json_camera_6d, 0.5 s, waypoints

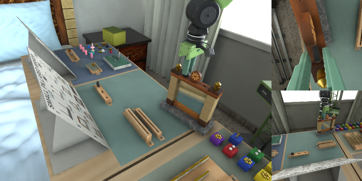R 214 -71 744, -4 81 59, -75 36 -55, 22. Base. Camera 585, 4 -81 -59
{"arm": {"position": [0.214, -0.071, 0.744], "rotation": [0.658, 0.468, -0.589, -0.751, 0.363, -0.551], "gripper": 0.022}, "base": [0.000, 0.000, 0.000]}

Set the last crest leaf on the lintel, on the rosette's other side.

{"arm": {"position": [0.155, -0.121, 0.736], "rotation": [0.649, 0.473, -0.595, -0.759, 0.356, -0.545], "gripper": 0.022}, "base": [0.000, 0.000, 0.000]}
